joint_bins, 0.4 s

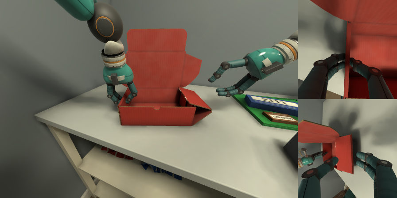R joints 73 79 -80 91 -38 40 -84, 530 -242 946, 28 70 -66, -1 -69 -73, 44, tips 0 -31 146, 12 30 147, -12 30 147. L joints 117 36 -127 93 -83 39 -15, 532 93 883, 28 0 -96, -2 -100 0, 3, tips 0 10 145, 12 -10 146, -12 -10 146. Torso joints 482. Base. Head 0 28. Camera 199 0 1066, 88 0 -47, 0 -100 0

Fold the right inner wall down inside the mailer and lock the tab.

124 127 130 125 132 130 123 89 128 128 128 128 128 128 128 128 128 128 128 128 128 128 128 128 0 128 128 128 128 128 128 128 128 128 128 128 128 128 128 128
